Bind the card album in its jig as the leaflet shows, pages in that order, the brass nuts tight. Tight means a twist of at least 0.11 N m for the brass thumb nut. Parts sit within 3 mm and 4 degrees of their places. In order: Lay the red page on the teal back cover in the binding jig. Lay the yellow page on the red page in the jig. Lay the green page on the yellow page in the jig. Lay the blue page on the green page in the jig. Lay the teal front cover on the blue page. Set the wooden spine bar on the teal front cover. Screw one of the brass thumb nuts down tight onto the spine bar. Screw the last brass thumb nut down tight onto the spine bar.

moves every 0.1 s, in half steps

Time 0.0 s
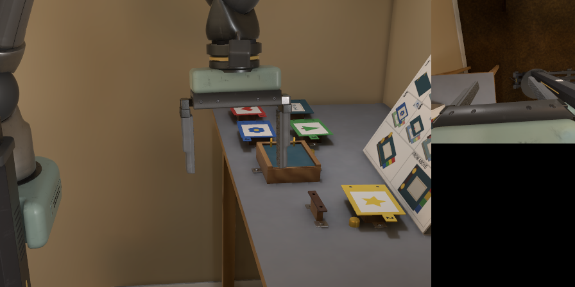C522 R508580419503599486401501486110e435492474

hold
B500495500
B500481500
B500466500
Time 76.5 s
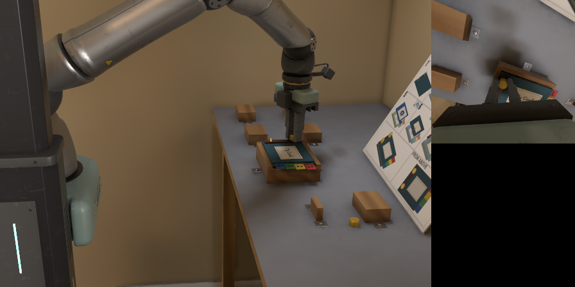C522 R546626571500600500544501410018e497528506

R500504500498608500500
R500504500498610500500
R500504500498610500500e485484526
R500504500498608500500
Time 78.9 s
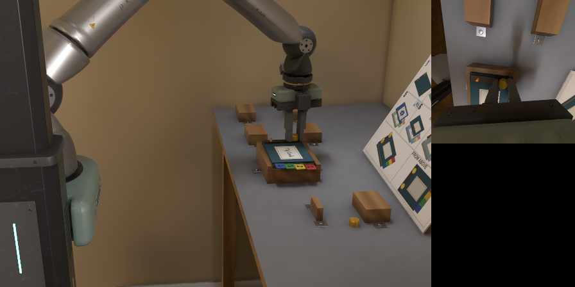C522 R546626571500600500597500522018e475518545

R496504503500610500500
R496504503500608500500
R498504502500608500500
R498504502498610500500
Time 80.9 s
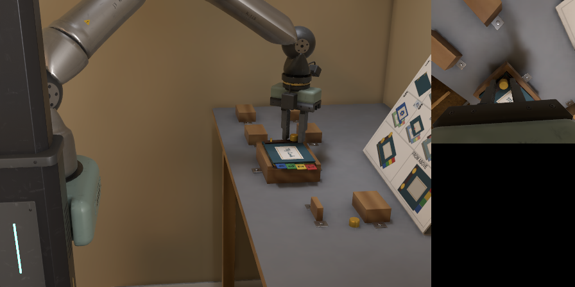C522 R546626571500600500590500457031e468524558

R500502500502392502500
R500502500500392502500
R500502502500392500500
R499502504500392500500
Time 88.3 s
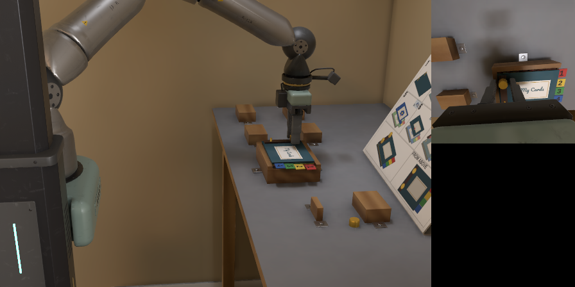C522 R546627571500600500512500401030e465529564

hold
hold
R502500498500454500500
R502498498500410500500
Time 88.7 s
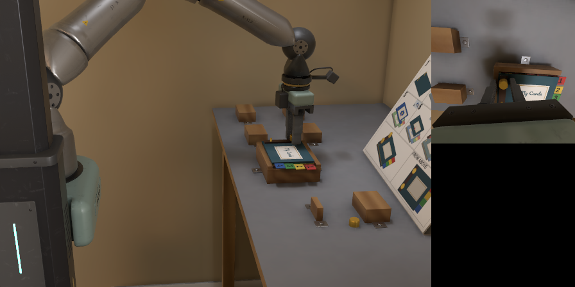C522 R546627571500600500536500407030e465528563

R500498500500394500500
R498500502500394500500
R500500500500394500500
R498500498500392502500
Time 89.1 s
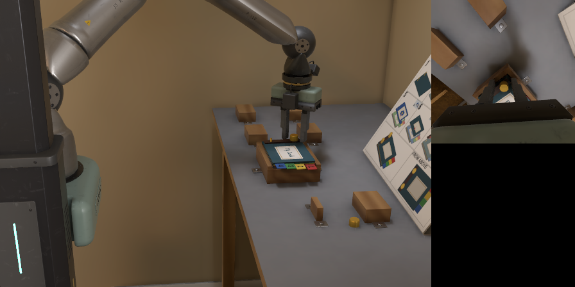C522 R547626573501600501592500461036e468524558

R495502491500392502500
R494504485498394502500
R497504478496394501500
R500504472494392501500
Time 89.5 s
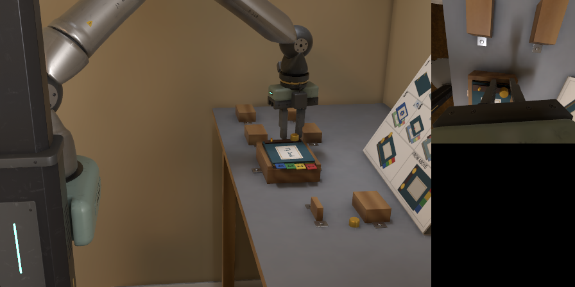C522 R545626576500600503591499541029e471520552

R508502467494392499500
R511504462494392499500
R499502494496390501500
R498502502498392498500
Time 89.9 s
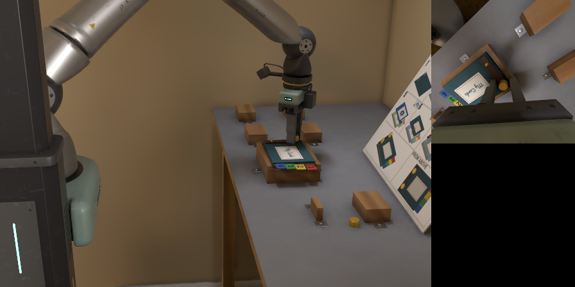C522 R546626571499600500532500595030e475518545

R500502498500394500500
R500500500500394500500
R500498502500394500500
R500500500500394500500
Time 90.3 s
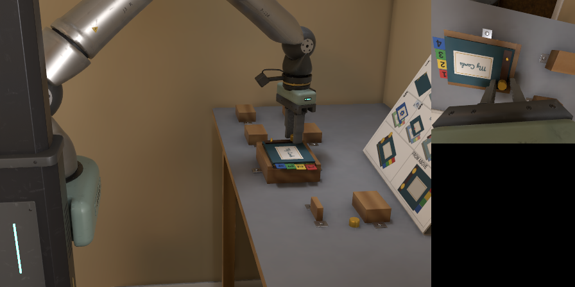C522 R546626571499600500454500589030e478517538

R500500498500394500500
R500500500500394500500
R500502500500394500500
R500500500500394500500
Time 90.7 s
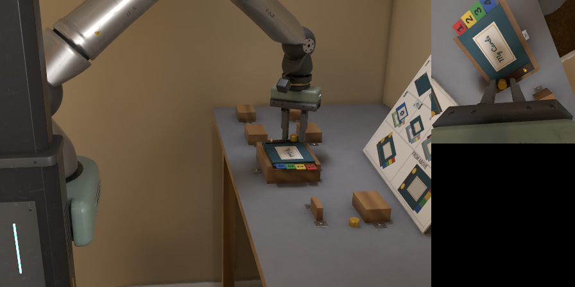C522 R546626571500600500404500527030e482517532

R500500500500394500500
R500502500500394500500e521506463
R500500500500394500500
R500500500500394502500
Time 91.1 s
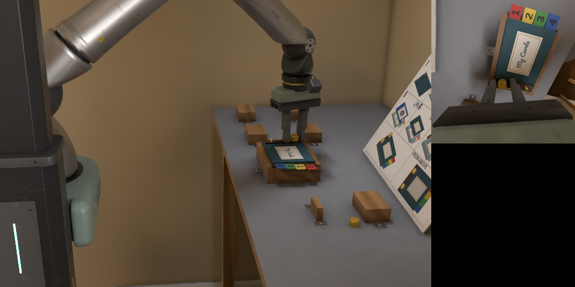C522 R546626571500600500414500448030e486518525

R500500500500394500500
R502500498502394500500
R500500500502394500500
R500500500500394500500
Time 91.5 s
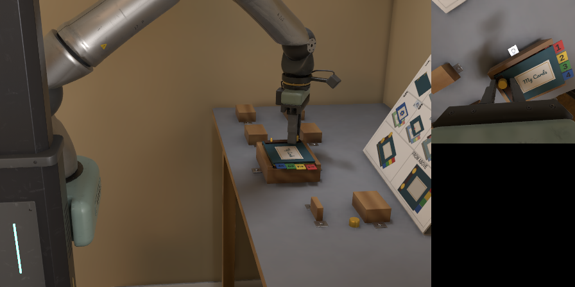C522 R546626571500600500479500402030e490520518

R500500500500394500500
R500500500500394500500
R500500500500394500500
R500500500500400500470
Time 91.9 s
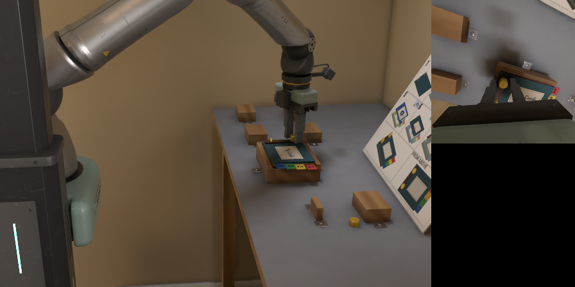C522 R546626571500600500556500417030e493523512

R500502500500434502500e515516476
R500500500500470502500
R500500502502490500500
hold
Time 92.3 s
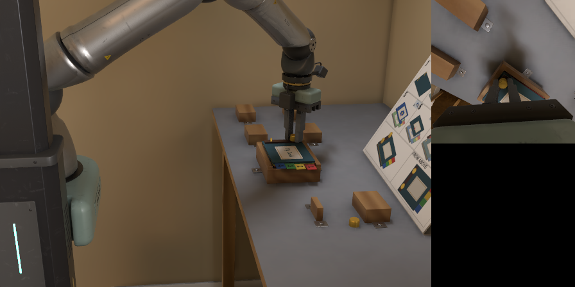C522 R546626571500600500574500432019e495525509

R500500502500500500500
hold
hold
hold
R500500502500544500500
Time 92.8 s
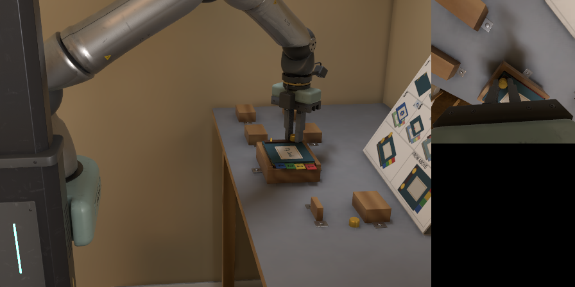C522 R546626571500600500574500432018e495525509

R500500502500590500500
R500500502500606500500
R500500500500606500500
R500500500500604500500
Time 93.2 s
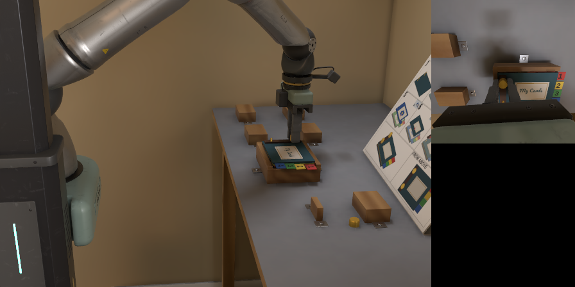C522 R546626571499600500509500400018e492522515

R500500500500604500500e487490524
R500500500498606500500
R500500500498606500500
R500500500498604500500
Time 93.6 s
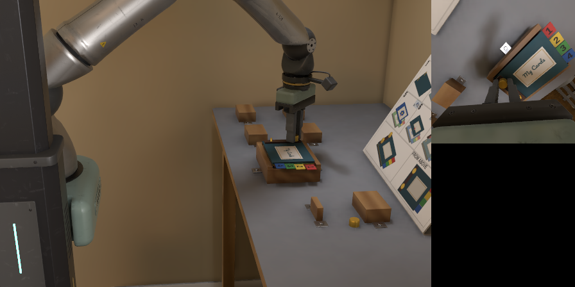C522 R546626571500600500434500424018e488519521

R500500498498604500500
R498500498498604500500
R498500500500604500500
R498500500500606500500
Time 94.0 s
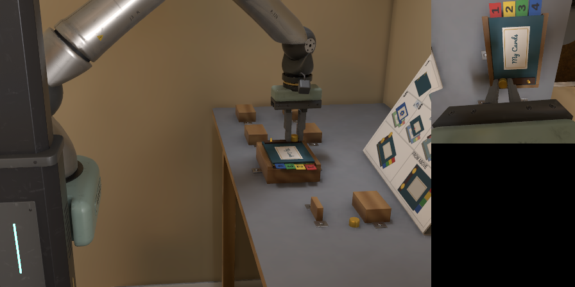C522 R546626571500600500400500494018e484517528

R498500500498606500500
R498500500498604502500
R496500501500604502500
R496500501500604500500e487500524
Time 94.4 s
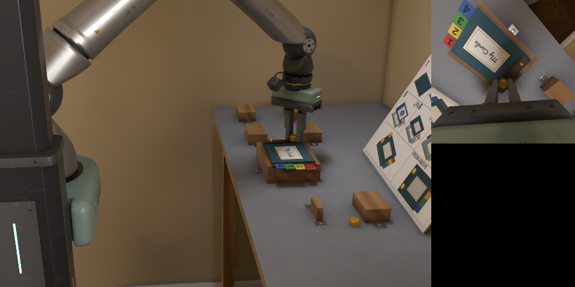C522 R546626571500600500427500568018e481517534

R496500501500604502500
R496502501500606502500
R494502501498606502500
R494502501498604502500
